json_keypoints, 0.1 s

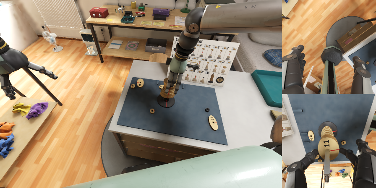R 524 -262 206, 3 10 -99, -95 32 1, 57, tips 0 -39 145, 23 78 145, 0 36 147, -23 87 141. L 495 343 333, 1 1 -100, 40 -92 0, 126, tips 0 76 145, 23 -74 147, 0 -74 147, -23 -74 147. Base. Camera 98 -14 681, 60 -11 -79, -19 -98 0
{"right": {"points": [521.1, -274.5, 325.2, 560.5, -274.6, 205.5, 487.7, -249.8, 206.2], "thumb": [0.0, -38.6, 144.9], "index": [23.0, 78.3, 145.1], "middle": [0.0, 36.0, 146.8], "ring": [-23.0, 87.3, 141.1]}, "left": {"points": [494.1, 342.5, 452.5, 524.6, 276.4, 332.4, 465.6, 410.0, 332.7], "thumb": [0.0, 75.7, 144.9], "index": [23.0, -74.1, 146.5], "middle": [0.0, -74.1, 146.5], "ring": [-23.0, -74.1, 146.5]}, "base": [0.0, 0.0, 0.000]}

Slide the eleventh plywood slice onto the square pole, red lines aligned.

{"right": {"points": [534.8, -236.3, 343.1, 578.1, -242.0, 223.5, 500.4, -207.3, 224.0], "thumb": [0.0, -42.8, 144.9], "index": [23.0, 82.2, 143.2], "middle": [0.0, 40.0, 146.8], "ring": [-23.0, 89.7, 139.7]}, "left": {"points": [494.2, 342.4, 452.5, 524.7, 276.2, 332.4, 465.8, 409.9, 332.7]}, "base": [0.0, -0.1, 0.000]}
